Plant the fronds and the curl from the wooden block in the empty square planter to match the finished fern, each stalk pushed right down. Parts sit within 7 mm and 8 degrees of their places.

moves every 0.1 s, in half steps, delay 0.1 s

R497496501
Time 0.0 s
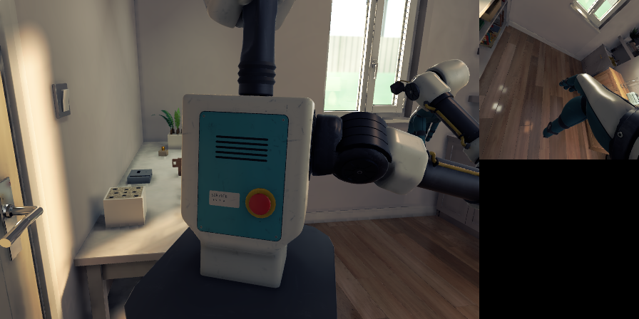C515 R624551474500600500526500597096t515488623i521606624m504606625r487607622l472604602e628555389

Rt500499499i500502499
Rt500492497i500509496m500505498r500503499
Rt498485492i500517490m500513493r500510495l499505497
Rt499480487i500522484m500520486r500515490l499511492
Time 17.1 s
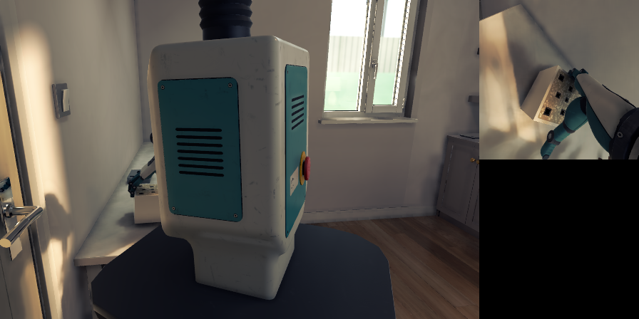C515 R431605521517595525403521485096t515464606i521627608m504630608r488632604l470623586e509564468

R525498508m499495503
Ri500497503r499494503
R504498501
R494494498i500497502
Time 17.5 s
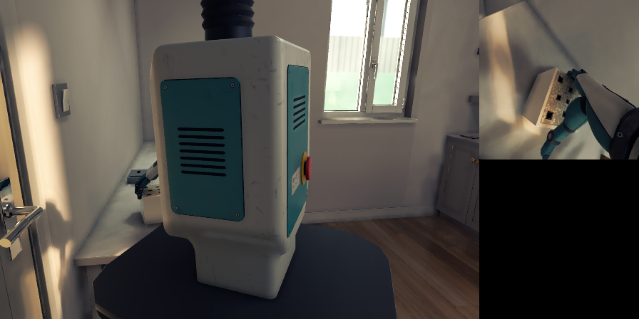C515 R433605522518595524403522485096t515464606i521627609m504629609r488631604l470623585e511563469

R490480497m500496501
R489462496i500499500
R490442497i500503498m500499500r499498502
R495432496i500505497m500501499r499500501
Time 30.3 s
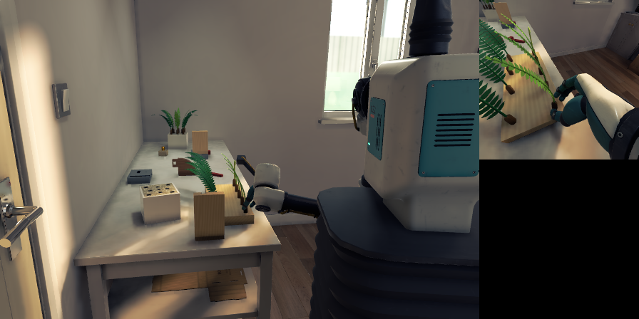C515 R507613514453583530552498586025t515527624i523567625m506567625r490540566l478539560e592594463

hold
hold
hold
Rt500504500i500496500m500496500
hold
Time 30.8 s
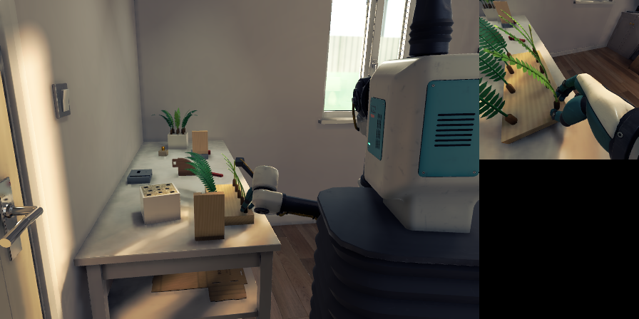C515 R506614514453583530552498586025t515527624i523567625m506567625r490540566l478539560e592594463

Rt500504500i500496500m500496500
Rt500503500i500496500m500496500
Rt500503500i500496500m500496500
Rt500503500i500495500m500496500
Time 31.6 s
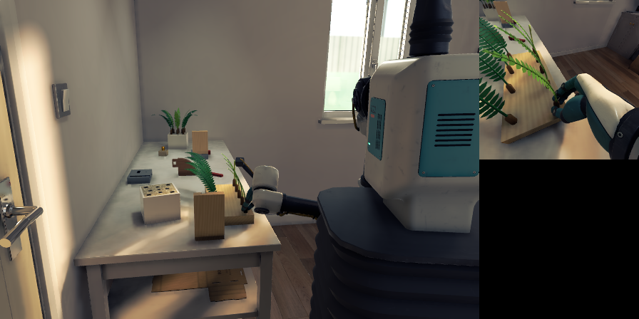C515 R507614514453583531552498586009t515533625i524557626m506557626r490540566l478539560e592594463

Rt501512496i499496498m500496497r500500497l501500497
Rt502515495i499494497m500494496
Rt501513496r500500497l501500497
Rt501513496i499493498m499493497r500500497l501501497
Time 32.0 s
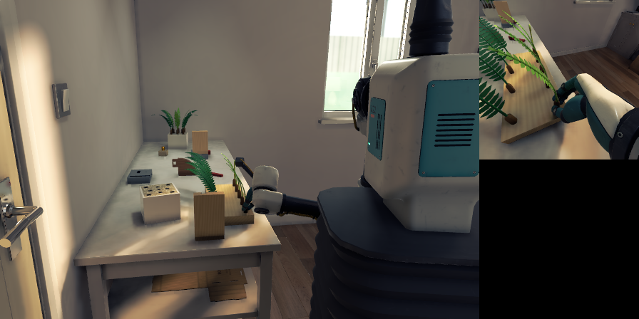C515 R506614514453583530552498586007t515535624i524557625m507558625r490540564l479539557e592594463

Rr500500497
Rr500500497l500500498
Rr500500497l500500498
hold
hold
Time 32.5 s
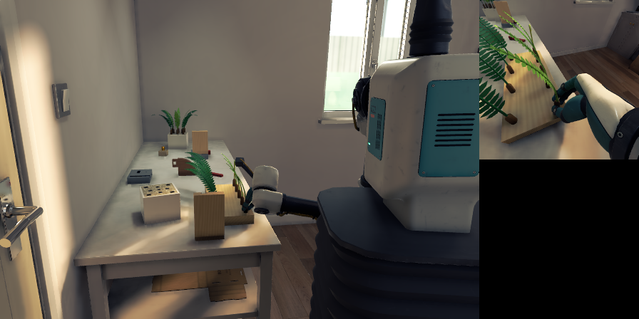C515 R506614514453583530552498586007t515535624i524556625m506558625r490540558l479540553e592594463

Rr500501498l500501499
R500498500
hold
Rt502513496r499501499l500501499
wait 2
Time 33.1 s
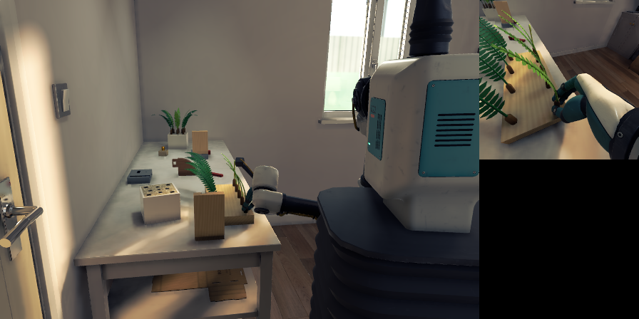C515 R506614514453583530552498586007t515535624i524556625m506557625r490541557l478541552e592594463

R500488500r500502499
R500480500
R498468499
R498462499
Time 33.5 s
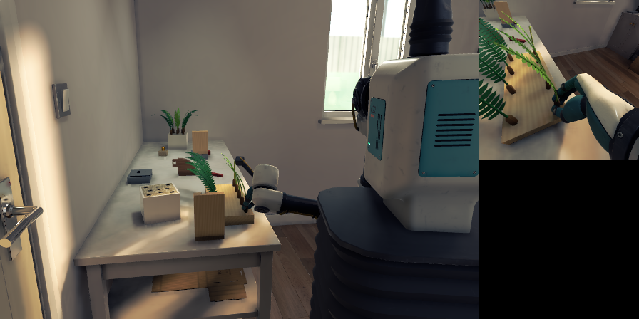C515 R507612515453583530552498586007t516535624i524556625m506557625r490543556l478541551e592593464

R498456499
R499458497
R499466497
R499478497
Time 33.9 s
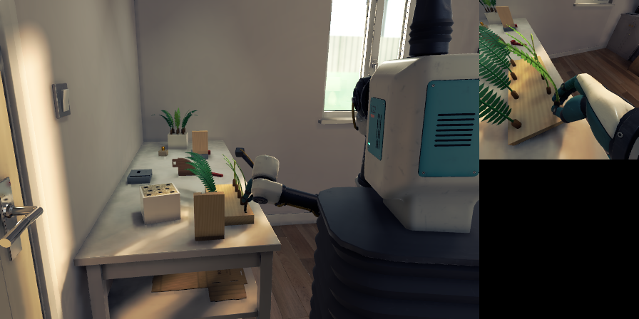C515 R506605515453583530552498586006t516535624i524556625m506557625r490543556l478541551e590593466

R501490498
hold
R501496498
hold
hold
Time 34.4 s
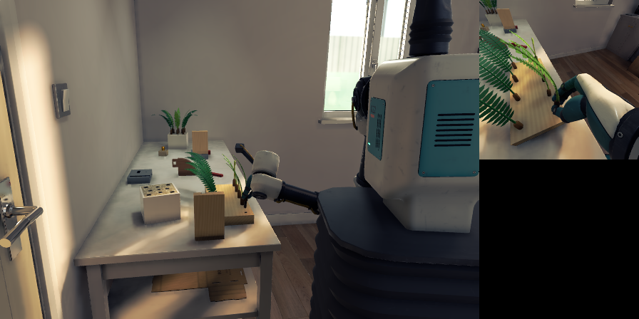C515 R506603515453583530552498586006t516535624i524556625m506557625r490543556l478541551e589593466

R490476493498494499500
R479454487496486501500t501513496i498493497m500494498
R460440481494474500500
R444442478494464500500
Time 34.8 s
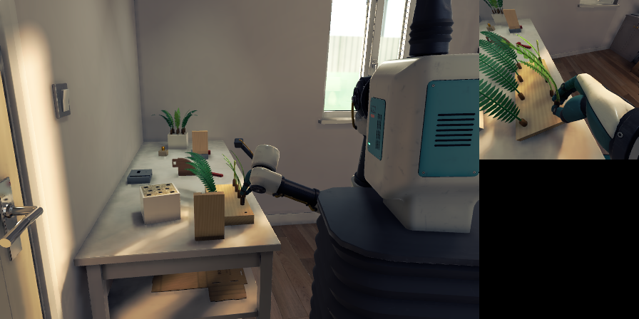C515 R503597513451583524544500590006t516535624i524556625m506557625r490543556l478541551e586593468

R434446477494458498500t500510497i498494498
R431452480494458498500t500508497i499495498m500495498
R428458483496458499500
R427460485496458499500
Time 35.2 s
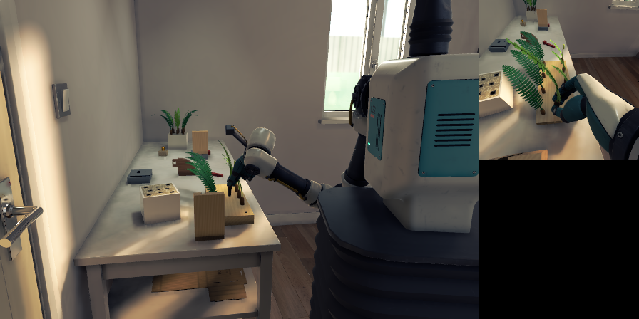C515 R490588509447585507518503598007t515535624i524556625m506557625r490543556l478541551e576592472

R426464487499456497500
R426468489501458496500
R425472493503456497500t501511497i498495498
R428474496503458497500t501513496i498494498m500494497
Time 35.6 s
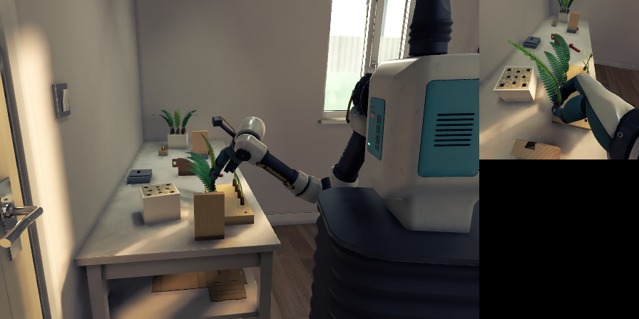C515 R475582506450586492490503599007t515535624i524556625m506557625r490543556l478541551e566589476

R430478497505458497500
R431482499504458499500
R432484503504458499500
R432486508504458499500
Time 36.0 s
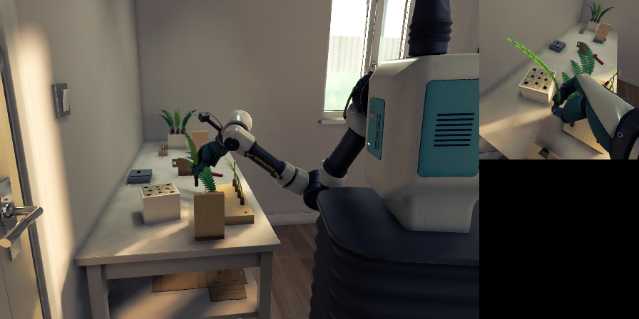C515 R462579506455587481463501593007t516535624i523556625m506557625r490543556l478541551e558584482

R432488510504458499500
R429490513504458499500
R429492517503458499500
R430494522501458498500
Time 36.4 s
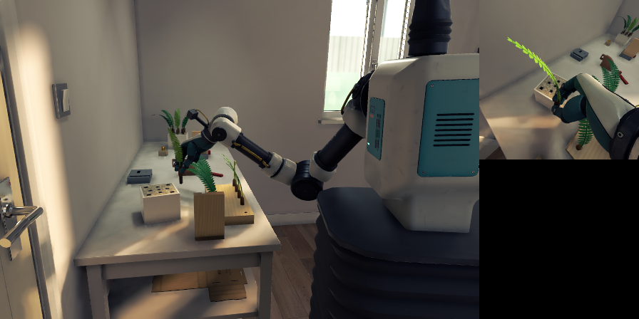C515 R448578509463588471438500579007t516535624i523556625m506557625r490543556l478541551e549578486

R435500526501458498500
R441506527498458499500
R447514527495458503500
R455518528494458505500
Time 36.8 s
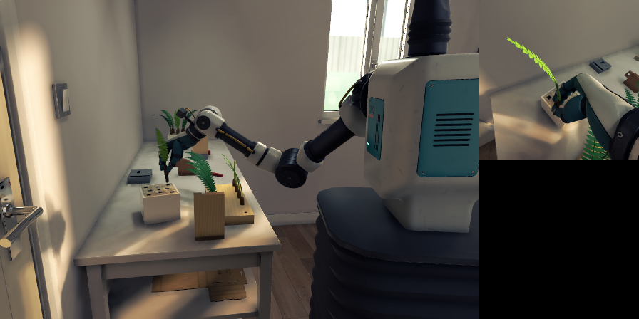C515 R436580513474588461419502558007t516535624i523556625m506557625r490543556l478541551e539568490

R468522528496460507500
R477522526497462510500
R488520519496468511500
R493514515498474512500
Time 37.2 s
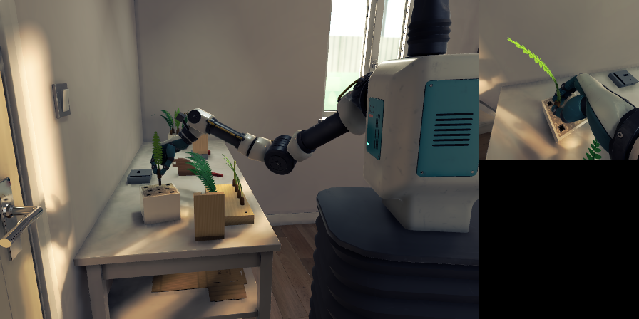C515 R431584518480586452407498536007t516535624i523556625m506557625r490543556l478541551e532559493

R499508508501484509500
R501502503503490505500
hold
hold
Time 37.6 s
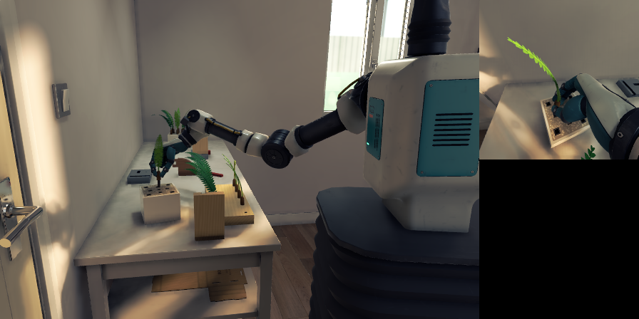C515 R431586519481585451404494527007t516535624i523556625m506557625r490543556l478541551e531557494

hold
R503498499
hold
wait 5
R504502495502500501500
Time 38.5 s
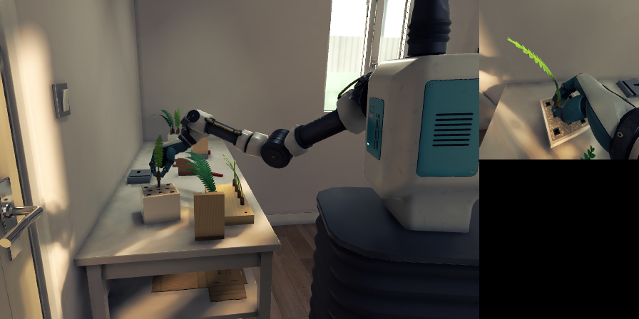C515 R431586520481585451404494528007t516535624i523556625m506557625r490543556l478541551e531557494

R504508495504498499500
R506514495507498498500
R504512495507498498500
R504508495
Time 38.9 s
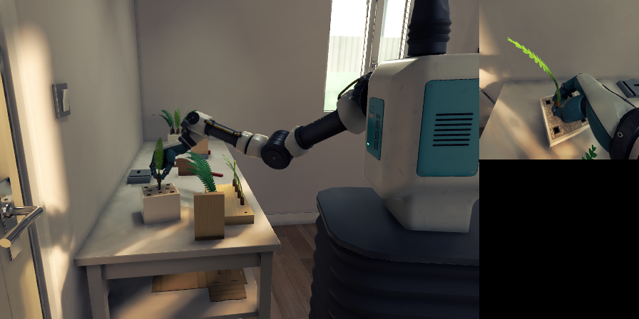C515 R431589519482587454404494526007t516535624i523556625m506557625r490543556l478541551e531558493

R503504497
R503504499
R503506499
R503506497
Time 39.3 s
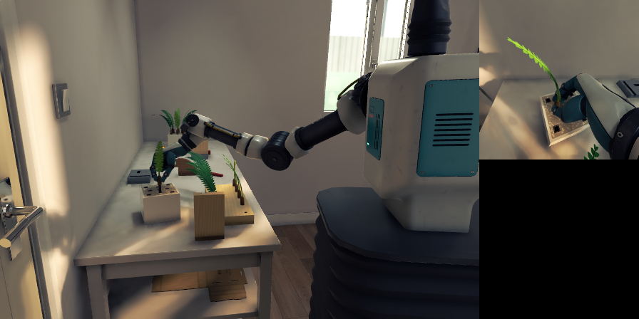C515 R431591519482587454404494526007t516535624i523556625m506557625r490543556l478541551e531558493

R503506497
hold
hold
hold
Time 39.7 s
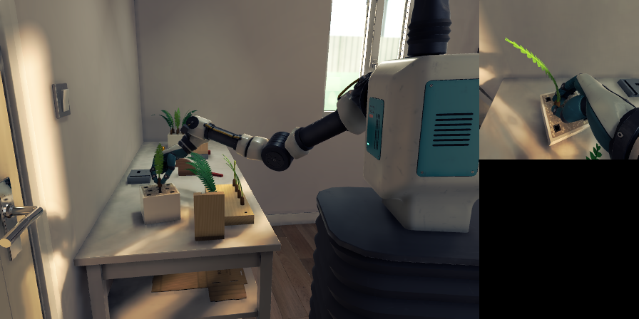C515 R431592519482587454404494526007t516535624i523556625m507557625r490543556l478541551e531559493

Rm500493497
hold
R505494497
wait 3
R503504499
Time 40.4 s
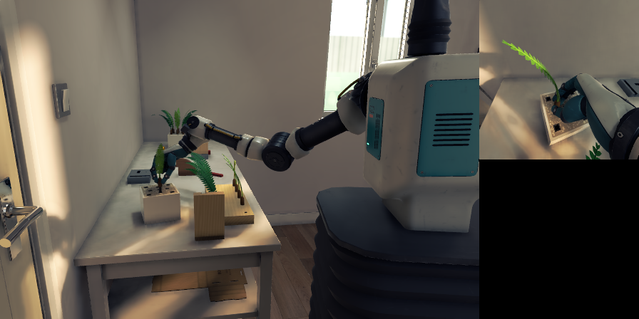C515 R432592519482587454404494526007t516535624i523556625m507557625r490543556l478541551e532559493

R503514499
R503520499
R501520498
R503516497498502499500
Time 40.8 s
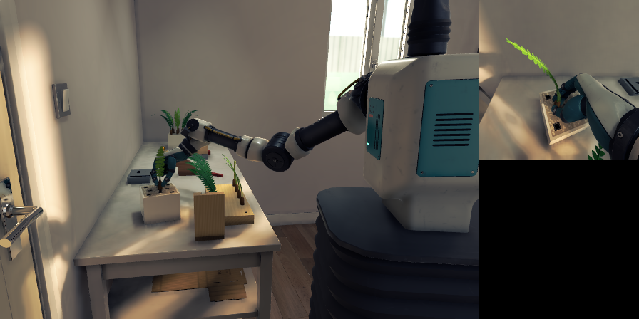C515 R432596519482587454404494526007t516535624i523556625m507557625r490543556l478541551e531559492

R501512496
R503506497
hold
hold
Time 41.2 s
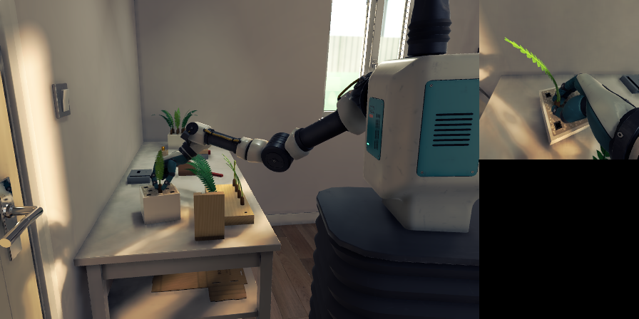C515 R431598519482587454404495527007t516535624i523556625m507557625r490543556l478541551e531559492

R503496499
hold
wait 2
Rt500506498i500497499m499496498
Rt500499500i500499500m500499500
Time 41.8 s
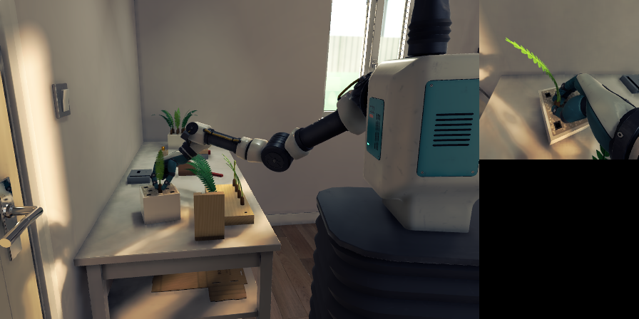C515 R431598519482587454404495527007t516535624i523556625m507557625r490543556l478541551e531559492

Rt500498500i500502500m500502500
Rt500496500i500504500m501504500
Rt500493500i500510500m500509500r500499502l500499501
Ri500510500m500508500r500497503l501497503
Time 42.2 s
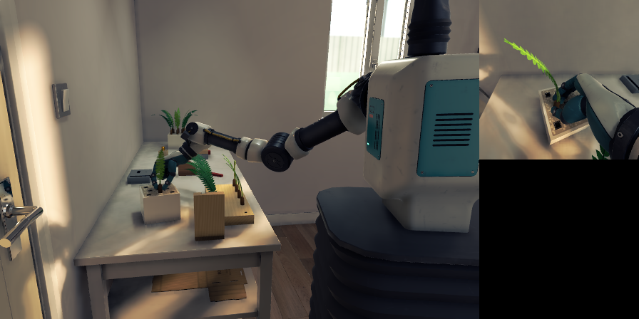C515 R431598520482587454404495527017t516530624i524561625m507562625r490543556l478541551e531559492

Rt499497500i500506500r500499505l501498505
Rr500499503l500499503
R503488499r500500502l500500502
R505480504r500500502l500500502
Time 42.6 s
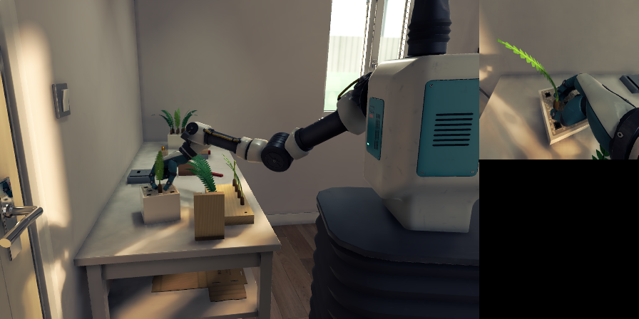C515 R431598520482587454404495527026t515527624i524567625m507567625r490541561l478539556e531559492

R507466511r500500502
R511454518r500500502l501500502
R515442526503502499500r500500502l501500502
R518432531503508497500r500500502
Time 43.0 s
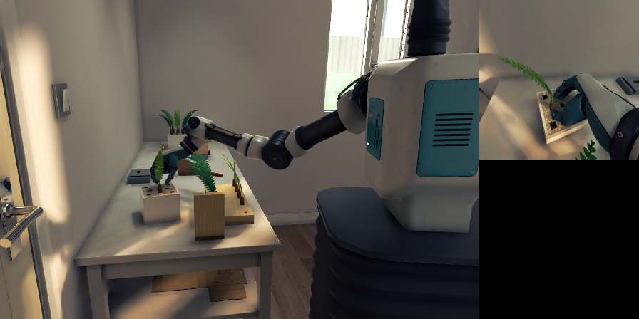C515 R433590523482587454404495527026t515527624i524567625m507567625r490541564l479539558e532557495

R521430532504518493500r500500502
R523434526506528489500l500500501
R527446515508534488500r500499501
R529456503507538490500
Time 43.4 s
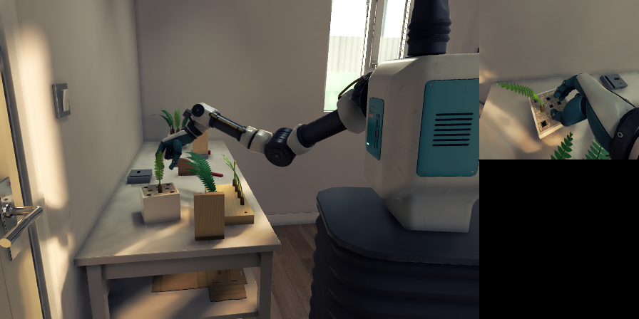C515 R437579529481590460409499542026t515527624i524567625m507567625r490541565l479539559e535557498

R530464493505540491500
R530470486504540493500
R531474481504540495500
R535476475505540497500
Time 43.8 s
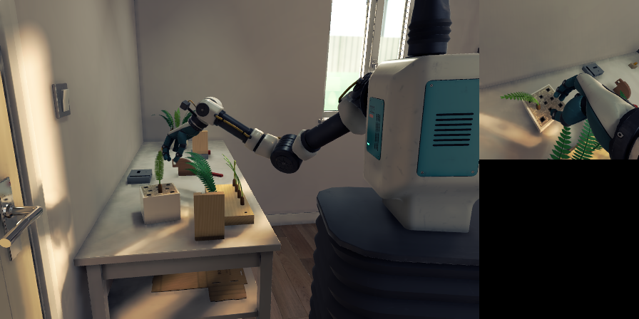C515 R442573528476592469424501565026t515527624i524567625m507567625r490540566l479539560e540563496

R538478472504540501500
R541480471503540505500
R546482468502540507500
R550484468502540507500
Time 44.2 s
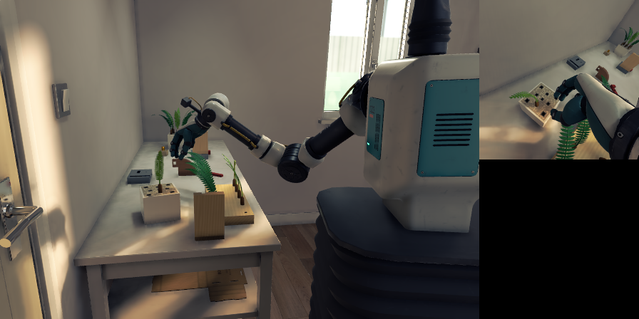C515 R449570523466592479444498583026t515527624i524567625m507567625r490540566l479539560e545570493

R555488467501540509500
R556492468501540511500
R562496471501540511500
R568504471498540512500
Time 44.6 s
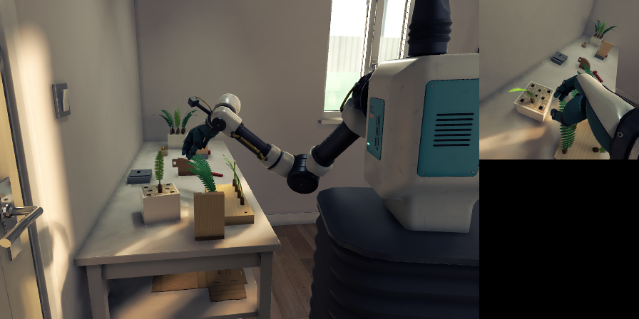C515 R459568518456589491468494595026t515527624i524567625m507567625r490540566l479539560e552578488

R571512474497538510500
R575522476497538510500
R579530481497538510500
R583540482497540510500
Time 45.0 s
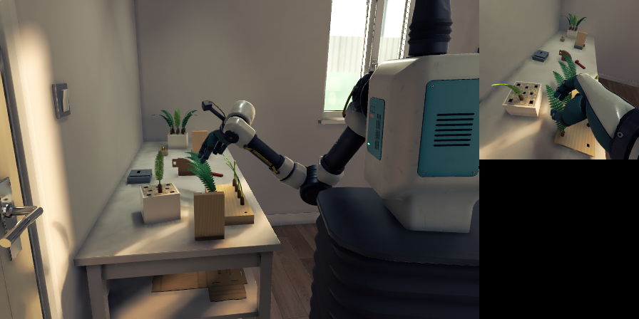C515 R473572514448585502494494600026t515527624i524567625m507567625r490540566l479539560e561585482

R588546486499540508500
R592550487499540508500
R593552492499540508500
R594552496502540507500
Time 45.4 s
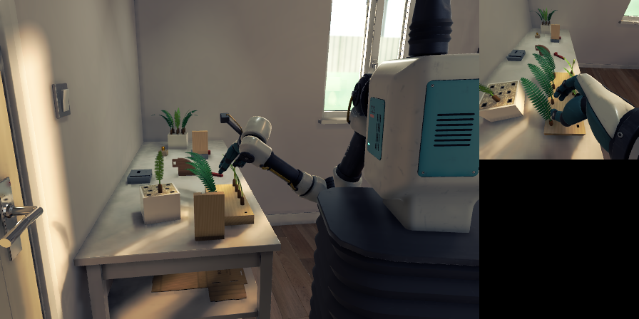C515 R490582513445582515521496598026t515527624i524567625m507567625r490540566l479539560e577590475

R587556503502540507500
R579556510504540508500
R567560521503540509500
R550564533505540510500
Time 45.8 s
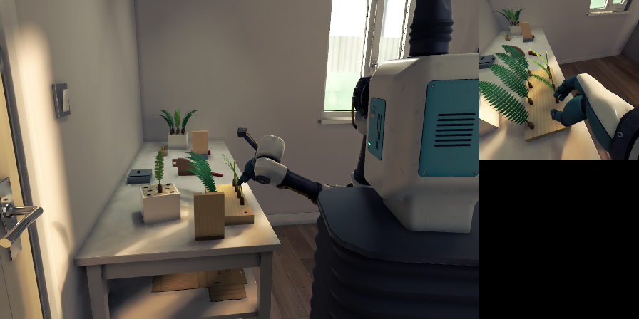C515 R506593516447578531546496589026t515527624i524567625m507567625r490540566l479539560e591591471

R533560542503536509500
R514550542504530508500
R504534535502520507500
R499520523501512504500
